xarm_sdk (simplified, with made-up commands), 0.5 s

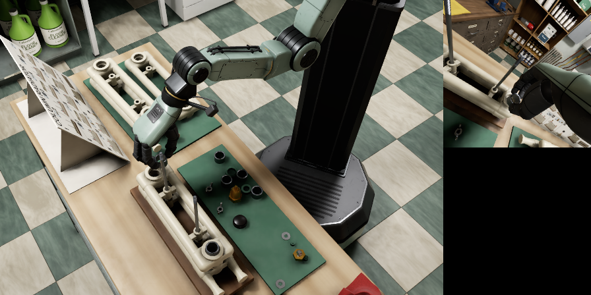R 627 -336 163, 0 1 -100, 84 -55 -1, 23, tips 19 35 149, 31 77 150, 8 76 150, -14 52 68. Base. Camera 1227 77 1126, -56 -23 -79, -38 93 0
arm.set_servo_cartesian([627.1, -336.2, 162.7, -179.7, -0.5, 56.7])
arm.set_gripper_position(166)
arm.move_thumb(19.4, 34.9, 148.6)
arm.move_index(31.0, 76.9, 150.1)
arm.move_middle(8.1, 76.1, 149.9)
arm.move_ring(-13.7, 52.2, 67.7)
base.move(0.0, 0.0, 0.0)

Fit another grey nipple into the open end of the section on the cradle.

arm.set_servo_cartesian([641.2, -353.1, 146.4, -180.0, -0.2, 56.9])
arm.set_gripper_position(57)
arm.move_thumb(21.5, 53.2, 142.8)
arm.move_index(29.9, 66.6, 147.2)
arm.move_middle(8.1, 67.0, 146.8)
arm.move_ring(-13.7, 52.3, 67.7)
